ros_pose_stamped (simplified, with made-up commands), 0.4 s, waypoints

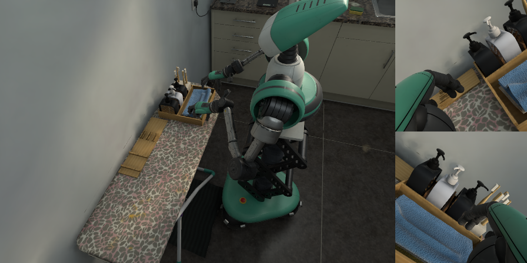R 402 -210 901, 25 6 -97, 97 5 25, 80, tips 15 -1 125, 24 94 125, 7 94 125, -10 41 66, -22 39 60. L 402 23 901, 28 -7 -96, -96 7 -29, 84, tips 15 3 125, 24 -96 126, 7 -96 126, -10 -41 66, -21 -40 59. Base. Camera 77 931 1903, 23 -61 -76, -95 -30 -5
right_pose: {position: {x: 0.4021, y: -0.2095, z: 0.9006}, orientation: {x: 0.682, y: 0.720, z: 0.107, w: 0.070}}
right_gripper: {position: 0.0800}
right_thumb: {thumb_x: 0.0149, thumb_y: -0.0009, thumb_z: 0.1246}
right_index: {index_x: 0.0238, index_y: 0.0941, index_z: 0.1253}
right_middle: {middle_x: 0.0067, middle_y: 0.0941, middle_z: 0.1252}
right_ring: {ring_x: -0.0099, ring_y: 0.0405, ring_z: 0.0658}
right_little: {little_x: -0.0217, little_y: 0.0394, little_z: 0.0596}
left_pose: {position: {x: 0.4025, y: 0.0226, z: 0.9014}, orientation: {x: -0.672, y: 0.726, z: -0.121, w: 0.081}}
left_gripper: {position: 0.0835}
left_thumb: {thumb_x: 0.0151, thumb_y: 0.0027, thumb_z: 0.1248}
left_index: {index_x: 0.0238, index_y: -0.0958, index_z: 0.1259}
left_middle: {middle_x: 0.0065, middle_y: -0.0959, middle_z: 0.1255}
left_ring: {ring_x: -0.0103, ring_y: -0.0407, ring_z: 0.0659}
left_little: {little_x: -0.0211, little_y: -0.0396, little_z: 0.0595}
base: {forward: 0.0000, left: 0.0000, turn_left: 0.000}

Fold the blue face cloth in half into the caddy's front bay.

right_pose: {position: {x: 0.3839, y: -0.1681, z: 0.9037}, orientation: {x: 0.682, y: 0.720, z: 0.111, w: 0.072}}
right_gripper: {position: 0.0923}
right_thumb: {thumb_x: 0.0150, thumb_y: -0.0077, thumb_z: 0.1245}
right_index: {index_x: 0.0239, index_y: 0.1019, index_z: 0.1254}
right_middle: {middle_x: 0.0068, middle_y: 0.1016, middle_z: 0.1252}
right_little: {little_x: -0.0215, little_y: 0.0394, little_z: 0.0597}
left_pose: {position: {x: 0.3847, y: 0.0783, z: 0.9022}, orientation: {x: -0.672, y: 0.727, z: -0.115, w: 0.081}}
left_gripper: {position: 0.0943}
left_thumb: {thumb_x: 0.0151, thumb_y: 0.0081, thumb_z: 0.1248}
left_index: {index_x: 0.0238, index_y: -0.1015, index_z: 0.1259}
left_middle: {middle_x: 0.0065, middle_y: -0.1012, middle_z: 0.1256}
left_ring: {ring_x: -0.0104, ring_y: -0.0411, ring_z: 0.0650}
left_little: {little_x: -0.0208, little_y: -0.0396, little_z: 0.0597}
base: {forward: 0.0000, left: -0.0001, turn_left: 0.000}
